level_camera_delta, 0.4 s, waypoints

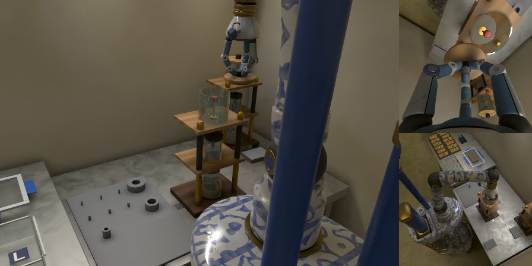R 123 255 939, 1 100 0, -58 0 82, 15, tips 0 -16 145, 13 8 146, -14 8 145. Base. Camera 676, 1 43 90, 100 -3 0

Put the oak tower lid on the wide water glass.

R433507477500500501485t500513493i483490490m517491490 B500500500
